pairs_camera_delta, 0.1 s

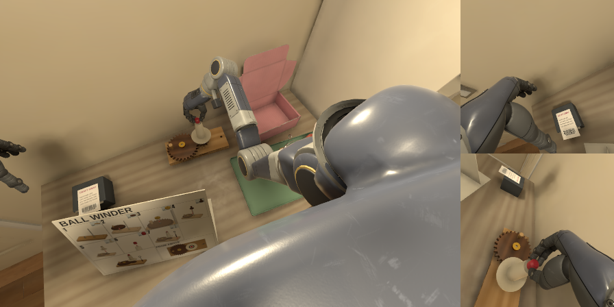R -133 -140 742, 0 47 88, -100 6 -4, 11, tips 15 34 124, 23 61 125, 6 57 124, -10 41 58, -21 40 52. L -501 34 439, 0 47 88, 55 74 -39, 96, tips 15 12 123, 21 -106 124, 4 -106 125, -13 -107 122, -28 -104 102. Base. Head -33 62. Camera 795, 0 -47 -88

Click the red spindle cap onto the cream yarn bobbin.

R: position x=-1 y=+2 z=+4 grip=-11 thumb thumb_x=+4 thumb_y=+32 thumb_z=-15 index index_x=-3 index_y=-17 index_z=-7 middle middle_x=+0 middle_y=-14 middle_z=-7 ring ring_x=-1 ring_y=+1 ring_z=-1 little little_x=+0 little_y=+0 little_z=+0 | L: position x=+0 y=+0 z=+0 | base forward=+0 left=+0 turn_left=+0.0
